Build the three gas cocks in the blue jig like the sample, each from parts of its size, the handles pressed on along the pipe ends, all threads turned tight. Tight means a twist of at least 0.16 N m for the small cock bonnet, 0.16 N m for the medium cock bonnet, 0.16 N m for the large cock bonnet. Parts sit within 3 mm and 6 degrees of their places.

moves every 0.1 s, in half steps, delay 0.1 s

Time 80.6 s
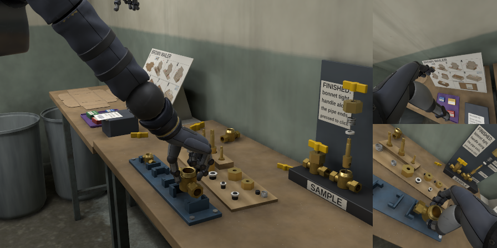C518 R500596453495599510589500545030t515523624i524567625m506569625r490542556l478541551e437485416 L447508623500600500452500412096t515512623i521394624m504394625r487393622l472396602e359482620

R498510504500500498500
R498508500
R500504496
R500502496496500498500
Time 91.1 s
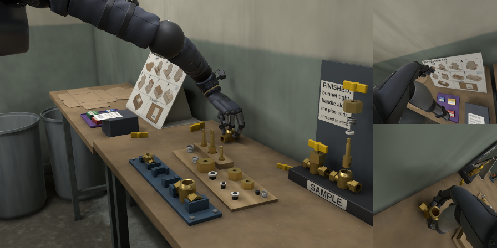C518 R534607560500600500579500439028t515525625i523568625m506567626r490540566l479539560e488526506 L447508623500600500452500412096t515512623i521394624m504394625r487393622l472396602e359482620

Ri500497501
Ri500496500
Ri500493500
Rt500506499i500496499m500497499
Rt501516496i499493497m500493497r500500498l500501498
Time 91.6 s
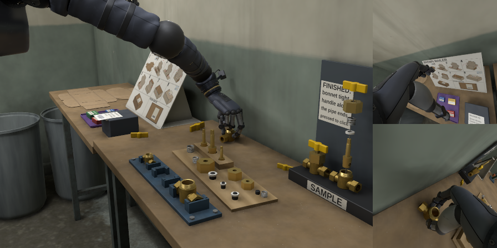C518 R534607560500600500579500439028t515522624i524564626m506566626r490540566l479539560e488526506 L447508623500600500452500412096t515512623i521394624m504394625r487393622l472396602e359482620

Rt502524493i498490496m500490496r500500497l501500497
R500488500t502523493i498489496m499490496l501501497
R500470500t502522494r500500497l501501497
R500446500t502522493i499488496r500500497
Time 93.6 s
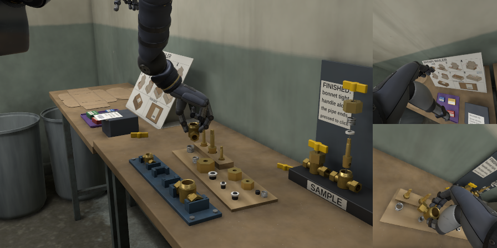C518 R503587509500600507598498520022t515526624i524563625m505563625r490542556l478542551e483476451 L447508623500600500452500412096t515512623i521394624m504394625r487393622l472396602e359482620

R445510413504458500500e471464476
R447514417502458502500e475478477
R450524425502460502500
R461532444502470502500
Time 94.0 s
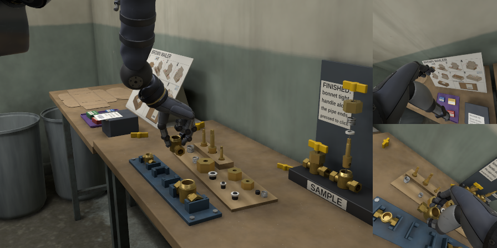C518 R492589492498600509588498547022t515526624i524563625m505563625r490542556l478542551e477468445 L447508623500600500452500412096t515512623i521394624m504394625r487393622l472396602e359482620

R478540471502484500500
R494532492500494500500
R500514502
hold
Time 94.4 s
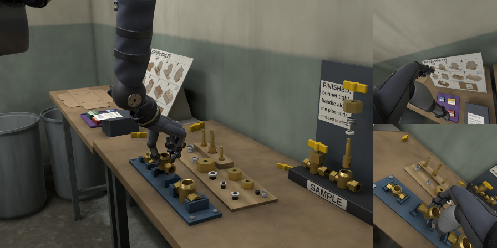C518 R485597482495599510578498562022t515526624i524563625m505563625r490542556l478542551e479474446 L447508623500600500452500412096t515512623i521394624m504394625r487393622l472396602e359482620

R498498500
hold
R498500502500504500500
R500504504500510500500
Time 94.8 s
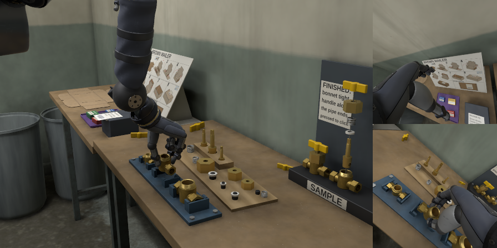C518 R485598482495599510578498562022t515526624i524563625m505563625r490542556l478542551e479474446 L447508623500600500452500412096t515512623i521394624m504394625r487393622l472396602e359482620

R498510504500512500500
R498514504498510498500
R498510500
R500504496500502500500
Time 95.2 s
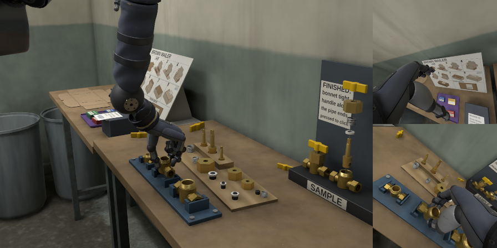C518 R485600483496599509583498556022t515526624i524563625m505563625r490542556l478542551e481477447 L447508623500600500452500412096t515512623i521394624m504394625r487393622l472396602e359482620

R502502498496502498500
R498506504488500495500
R496510506486500493500
R496510504490500495500
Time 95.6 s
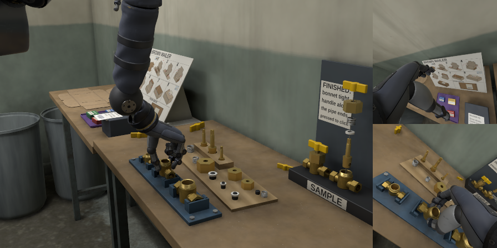C518 R485601482498600505583499555022t515526624i524563625m505563625r490542556l478542551e482478448 L447508623500600500452500412096t515512623i521394624m504394625r487393622l472396602e359482620

R498510500
R498512500
R498508500
R500502500498500500500
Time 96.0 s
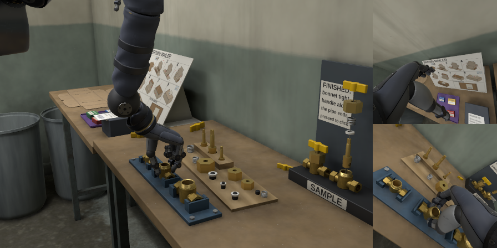C518 R485604483501600501583499555022t515526624i524563625m505563625r490542556l478542551e483482450 L447508623500600500452500412096t515512623i521394624m504394625r487393622l472396602e359482620

hold
hold
hold
R498500500t501515496i499491498m500494498
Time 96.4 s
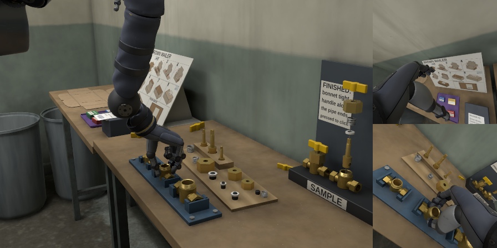C518 R485605483501600500583500555022t515526624i524563625m505563625r490542556l478542551e483482450 L447508623500600500452500412096t515512623i521394624m504394625r487393622l472396602e359482620

Rt499500500i500499500m500499500
Rt500499500i500502500m500502500
Rt500498500i499503500m500503500
Rt501497500i500504500m500504500
Rt500494500i500508500m500508500r500499502l500499501
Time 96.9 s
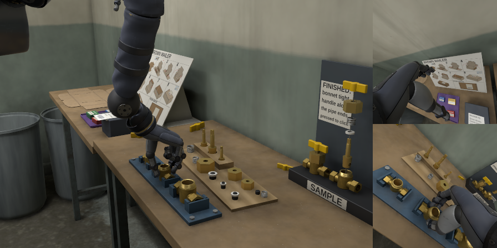C518 R485605483501600500583500555028t515523624i524566626m505566625r490542556l478542551e483482450 L447508623500600500452500412096t515512623i521394624m504394625r487393622l472396602e359482620

Rt500493500i500509500m501509500r500497503l500500503
Rt500496500r500498506l501498505
Rt500499500r500499504l500499503
Rt500501500r500500503l501498504
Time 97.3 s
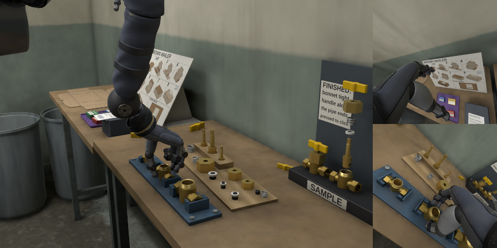C518 R485605483501600500583500555043t515517624i524575626m506575625r490540560l478541554e483482450 L447508623500600500452500412096t515512623i521394624m504394625r487393622l472396602e359482620

Rr500500502
Rr500500502l501499503
R500488500r500500502
R500470500r500500502
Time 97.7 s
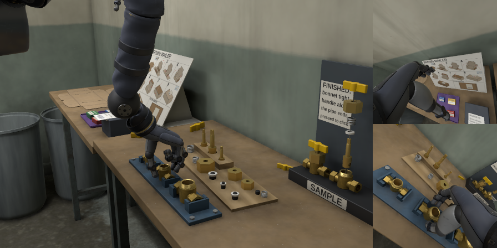C518 R485605483501600500583500555043t515518624i524575626m506575625r490540563l479539558e483482450 L447508623500600500452500412096t515512623i521394624m504394625r487393622l472396602e359482620

R500456500r500500502l500500501
R498448500
R498444500
R500444500
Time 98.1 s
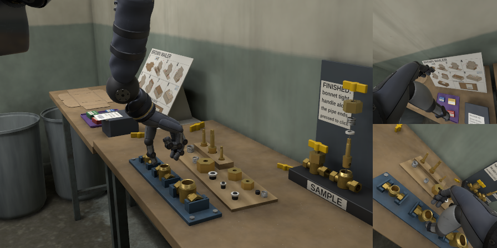C518 R485596483501600500583500555043t515518624i524575626m506575625r490540566l479539559e479474446 L447508623500600500452500412096t515512623i521394624m504394625r487393622l472396602e359482620

R500446500
R500446500
R500444500
R500444500
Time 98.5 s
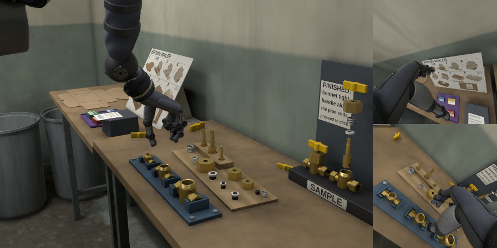C518 R485583483501600500583500555043t515518624i524575626m506575625r490540566l479539560e472462443 L447508623500600500452500412096t515512623i521394624m504394625r487393622l472396602e359482620

R500450500
R498456500
R500470500
R502486500
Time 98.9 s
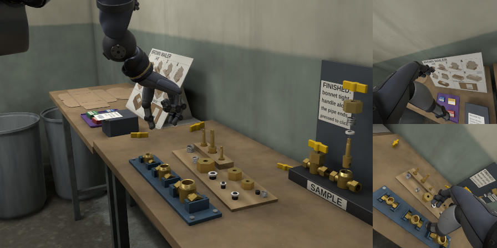C518 R485572483501600500583500555043t515518624i524575626m506575625r490540566l479539560e464450442 L447508623500600500452500412096t515512623i521394624m504394625r487393622l472396602e359482620

hold
hold
hold
R500500502
R504500506500498498500
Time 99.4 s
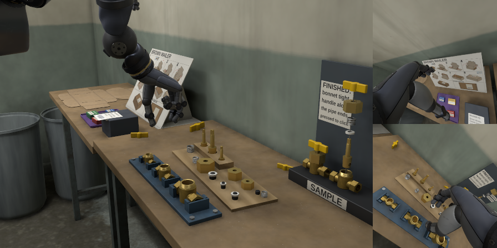C518 R485571483501600500583500555043t515518624i524575626m506575625r490540566l479539560e463449442 L447508623500600500452500412096t515512623i521394624m504394625r487393622l472396602e359482620

R509500512500494496500
R517500515498492494500
R523500521498492492500
R526500527497490490500
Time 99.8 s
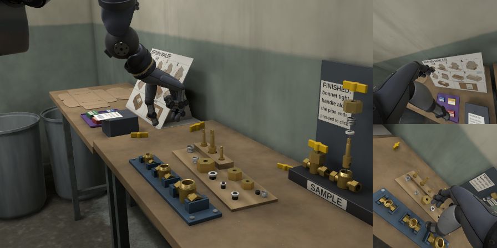C518 R487571485503600499581498558043t515518624i524575626m506575625r490540566l479539560e464450442 L447508623500600500452500412096t515512623i521394624m504394625r487393622l472396602e359482620

R530500534497488488500
R534500540495486486500
R537500548495484486500
R539498556497484484500
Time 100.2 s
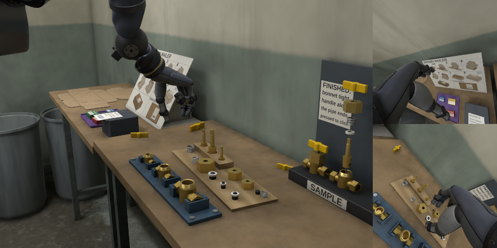C518 R494571492512599498575493565043t515518624i524575626m506575625r490540566l479539560e469452445 L447508623500600500452500412096t515512623i521394624m504394625r487393622l472396602e359482620

R539498560497484482500
R538498566497484482500
R538496572495486482500
R536494576495486480500
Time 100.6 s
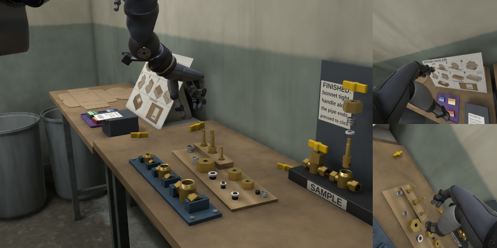C518 R503571506524597497565486574043t515518624i524575626m506575625r490540566l479539560e476458449 L447508623500600500452500412096t515512623i521394624m504394625r487393622l472396602e359482620

R535492580497486480500e534536526
R533490582497488482500
R529490581497492484500
R525488581497494486500e525554517
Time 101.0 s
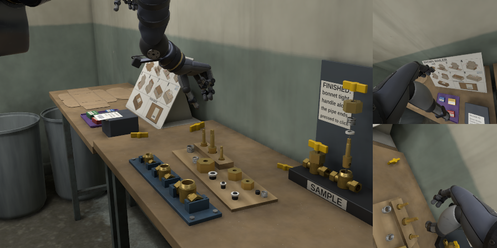C518 R510570521536593497556480580043t515518624i524575626m506575625r490540566l479539560e483467454 L447508623500600500452500412096t515512623i521394624m504394625r487393622l472396602e359482620

R522486575495494486500e523554519
R520484571493496488500e521554519
R520482565494500492500e517558517
R517482557494502496500e511562509
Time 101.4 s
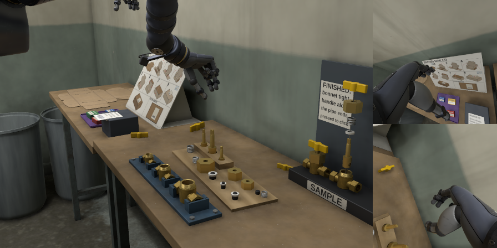C518 R516566540547588496550478584043t515518624i524576626m506575625r490540566l479539560e488479458 L447508623500600500452500412096t515512623i521394624m504394625r487393622l472396602e359482620

R517480547494502498500e507562510
R514482537492502502500e502560506 Le500496502
R514482527490502505500e498564502
R511488515490502509500e494564500
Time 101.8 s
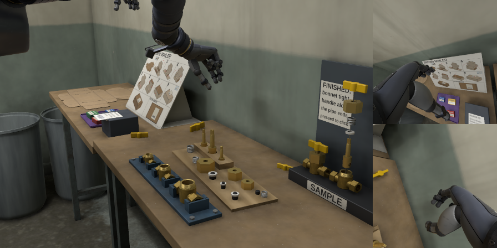C518 R519563550547588491551481584043t515518624i524576626m506575625r490540566l479539560e489492460 L447507623500600500452500412096t515512623i521394624m504394625r487393622l472396602e359482620

R512484507493502512500e490560499
R514486497491502517500e486560495
R509490485491500519500e482558493
R509490477495498518500e477554489
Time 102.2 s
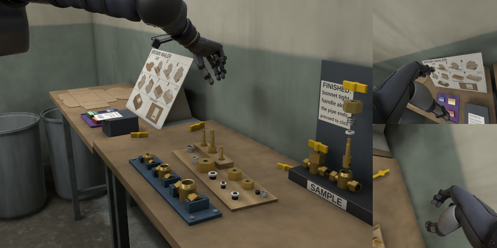C518 R522560552540590483554492584043t515518624i524576626m506575625r490540566l479539560e487506460 L447508623500600500452500412096t515512623i521394624m504394625r487393622l472396602e359482620

R508492469495496520500e473556485
R508492463497496522500e471552486
R508494458499494522500e469546484
R505494452501492520500e467544482
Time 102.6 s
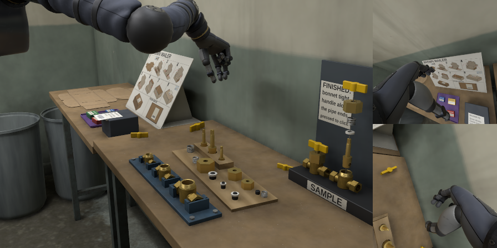C518 R523559546526594479553504585043t515518624i524576626m506575625r490540566l479539560e481518457 L447508623500600500452500412096t515512623i521394624m504394625r487393622l472396602e359482620

R503494448503492518500e467538482
R503494444505492516500e467534482
R503494442505492516500e467530482
R501494442507490514500e467526482
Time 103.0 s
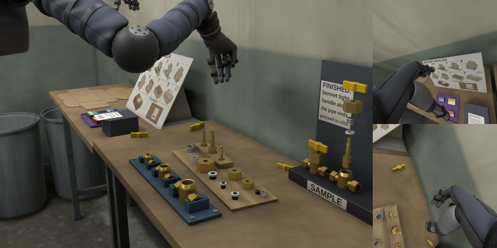C518 R524558534511598483546510588043t515518624i524576626m506575625r490540566l479539560e474527452 L447508623500600500452500412096t515512623i521394624m504394625r487393622l472396602e359482620

R499492442509490512500e467522482
R497494444509492510500
R497494446508492506500
R497494448508494506500
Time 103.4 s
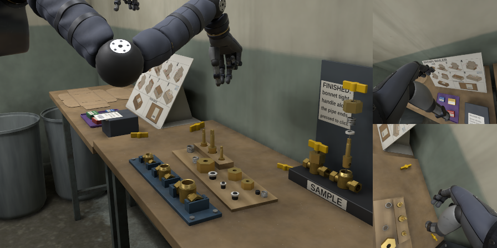C518 R524556523503599489539509592043t515518624i524576626m506575625r490540566l479539560e466532448 L447508623500600500452500412096t515512623i521394624m504394625r487393622l472396602e359482620

R495492454508494504500
R496492460506494502500
R496494464506496502500
R496496468506496502500
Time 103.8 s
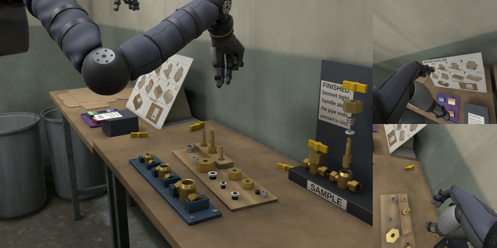C518 R523555511501600496534503594043t515518624i524576626m506575625r490540566l479539560e460535445 L447508623500600500452500412096t515512623i521394624m504394625r487393622l472396602e359482620

R497496476
R497498484502498500500
R498498492
hold
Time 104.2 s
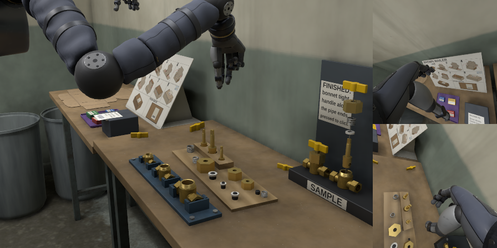C518 R523554506500600500532500595043t515518624i524576626m506575625r490540566l479539560e457537444 L447508623500600500452500412096t515512623i521394624m504394625r487393622l472396602e359482620

R500500500500500500500
hold
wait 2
Rt500498501i499504501m500497499
Rt500489502i497513502m499484489
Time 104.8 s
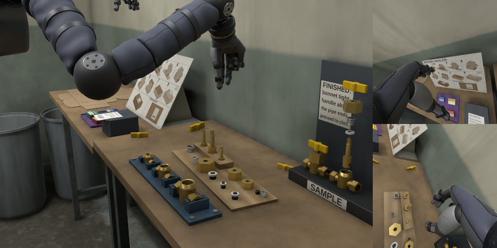C518 R523554506500600500532500595043t515518624i524576626m506575625r490540566l479539560e457537444 L447508623500600500452500412096t515512623i521394624m504394625r487393622l472396602e359482620

Rt500479501i494523500m499470470
Rt500475498i494524497m500474459
Rt500481497i494516496m501486464
Rm501496482
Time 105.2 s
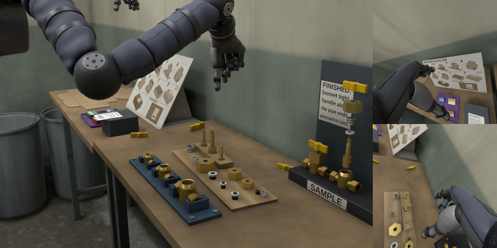C518 R523554506500600500532500595059t515498626i518598626m505547596r490540566l479539560e457537444 L447508623500600500452500412096t515512623i521394624m504394625r487393622l472396602e359482620

Rm500498493
Ri500501500m500500496
hold
R498498500t500505501i500496501
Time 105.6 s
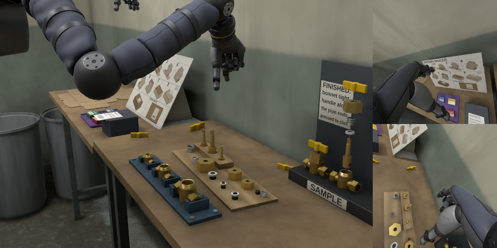C518 R523554506500600500532500595071t515488623i515605624m506543576r490540566l479539560e457537444 L447508623500600500452500412096t515512623i521394624m504394625r487393622l472396602e359482620

R498484500500496500500t500514501i500488502
R500466500502490500500t500515501i500488501
R500464500502474500500t500512500i500487500
R500476500502458500500t500512500i500488500
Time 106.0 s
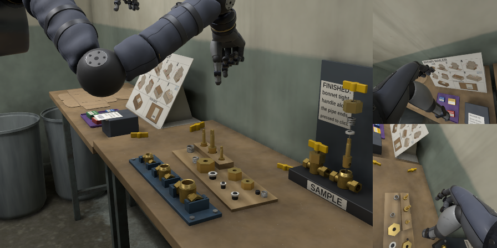C518 R523549506500600501526499597051t515502624i515593625m506544574r490540566l479539560e459536444 L447508623500600500452500412096t515512623i521394624m504394625r487393622l472396602e359482620

R500484500504448500500t500513500i500487500
R500486500504444500500t500513500i500487500
R500496500504444500500t500511500i500488500
R500508500504444502500t500509500i500488500e535466510
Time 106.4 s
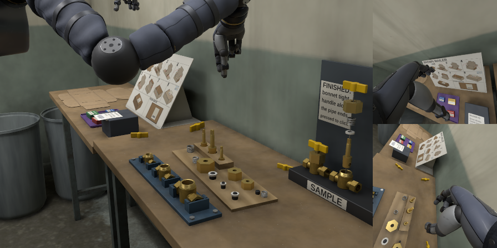C518 R523546506500600503486497599029t515517625i515577625m506544574r490540566l479539560e466530446 L447508623500600500452500412096t515512623i521394624m504394625r487393622l472396602e359482620

R500530500502452502500t500508500i500489500
R500554498502462500500t500508500i500495500
R500566498502474500500t501504500i500496500
R500566500500486500500t500504500
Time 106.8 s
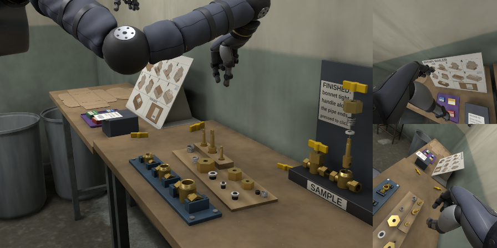C518 R523554506498600505455495589014t515527625i515567625m506543574r490540566l479539560e471526448 L447508623500600500452500412096t515512623i521394624m504394625r487393622l472396602e359482620

R500564500500494500500t501504499i501493499m500500499
R500560500t500501500i500499500m500500501
R500558500t500501500m500500501
R498558500t500499500
